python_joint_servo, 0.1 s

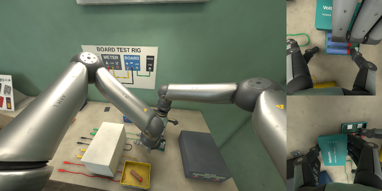R joints 103 8 -116 85 -67 25 -7, 513 -17 30, -16 3 -99, -98 12 17, 64, tips 0 -44 145, 23 38 146, 0 38 146, -23 38 146. L joints 112 6 -121 126 -62 -19 -71, 432 17 27, 37 -5 -93, -12 -99 0, 84, tips 0 52 145, 23 -98 133, 0 -50 146, -23 -101 131. Torso joints 672. Base. Camera 139 16 594, 79 15 -59, 18 -98 0
right.servo_j([1.804, 0.139, -2.030, 1.476, -1.174, 0.435, -0.114])
right.gripper.move(0.064)
right.move_thumb(0.000, -0.044, 0.145)
right.move_index(0.023, 0.038, 0.146)
right.move_middle(0.000, 0.038, 0.146)
right.move_ring(-0.023, 0.038, 0.146)
left.servo_j([1.950, 0.107, -2.107, 2.201, -1.076, -0.327, -1.246])
left.gripper.move(0.084)
left.move_thumb(0.000, 0.052, 0.145)
left.move_index(0.023, -0.098, 0.133)
left.move_middle(0.000, -0.050, 0.146)
left.move_ring(-0.023, -0.101, 0.131)
torso.move(0.672)
base.move(0.000, 0.000, 0.000)

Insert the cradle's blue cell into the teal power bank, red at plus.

right.servo_j([1.793, 0.146, -2.035, 1.501, -1.157, 0.387, -0.097])
right.gripper.move(0.049)
right.move_thumb(0.000, -0.017, 0.140)
right.move_index(0.023, 0.023, 0.145)
right.move_middle(0.000, 0.023, 0.144)
right.move_ring(-0.023, 0.024, 0.145)
left.servo_j([1.951, 0.108, -2.107, 2.200, -1.076, -0.325, -1.249])
left.gripper.move(0.083)
left.move_thumb(0.000, 0.050, 0.145)
left.move_index(0.023, -0.102, 0.129)
left.move_middle(0.000, -0.050, 0.147)
left.move_ring(-0.023, -0.103, 0.129)
torso.move(0.671)
